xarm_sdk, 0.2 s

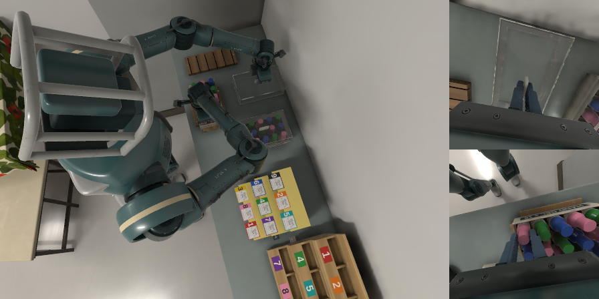R 297 120 881, -1 0 -100, 20 98 0, 25. L 586 165 871, 0 -1 -100, -21 -98 1, 6. Base. Camera 171 -325 1973, 12 25 -96, 89 -46 0
right.set_servo_cartesian([296.7, 120.0, 880.5, -180.0, -0.4, 168.4])
right.set_gripper_position(190)
left.set_servo_cartesian([585.9, 165.0, 871.1, 179.5, 0.1, -12.2])
left.set_gripper_position(49)
base.move(0.0, 0.0, 0.0)

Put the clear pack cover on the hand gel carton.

right.set_servo_cartesian([296.8, 119.8, 881.1, -180.0, -0.4, 168.4])
right.set_gripper_position(268)
left.set_servo_cartesian([586.0, 165.0, 871.3, 179.6, 0.0, -12.2])
left.set_gripper_position(0)
base.move(-0.1, 0.0, 0.0)
